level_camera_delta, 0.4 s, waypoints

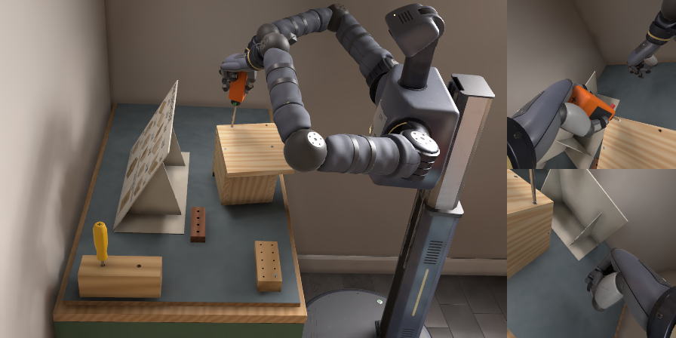R 8 884 1749, 0 100 0, -92 0 -38, 0, tips 21 44 80, 17 48 124, 7 43 74, -10 40 66, -22 39 59. L 9 735 1514, -7 98 21, 78 19 -60, 33, tips 30 -22 123, 22 -73 126, 6 -67 124, -10 -43 56, -22 -42 51. Base. Camera 1093, 4 55 83, 100 -8 0

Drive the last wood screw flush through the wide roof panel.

R499501500t500501500i500500500m500500500r500500500l500500500 L502468494498503499487t492467489i499519495m500512495r500501500l500500500 B500500500
